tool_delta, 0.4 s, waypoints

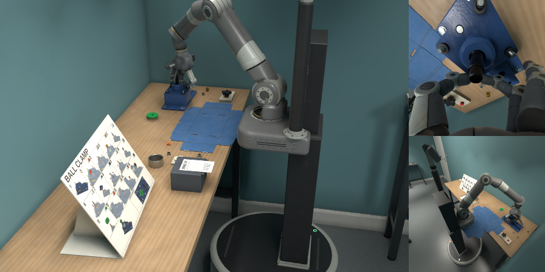R -94 873 2258, 11 99 8, -55 0 84, 15, tips 0 -23 158, 30 105 171, 0 16 160, -30 110 169. Base. Camera 953, 0 45 89, 100 1 0

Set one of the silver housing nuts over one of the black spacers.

R499500495500500500504t500499500i500518487m500504500r500514489 B500500500
